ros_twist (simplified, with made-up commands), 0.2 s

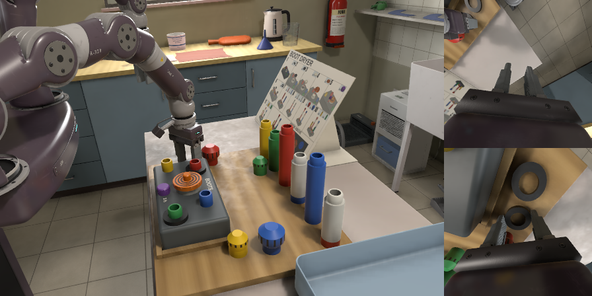R 407 206 35, 1 0 -100, -63 78 0, 53. L 318 399 252, 0 0 -100, -64 77 0, 30. Base. Camera 333 -693 538, 17 87 -46, 97 -23 -7

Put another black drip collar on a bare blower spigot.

right_twist: {linear: {x: -0.002, y: -0.002, z: 0.049}, angular: {x: 0.00, y: 0.00, z: 0.00}}
right_gripper: {position: 0.047}
left_twist: {linear: {x: 0.000, y: 0.000, z: 0.000}, angular: {x: 0.00, y: 0.00, z: 0.00}}
left_gripper: {position: 0.030}
cmd_vel: {linear: {x: 0.000, y: 0.000}, angular: {z: 0.00}}
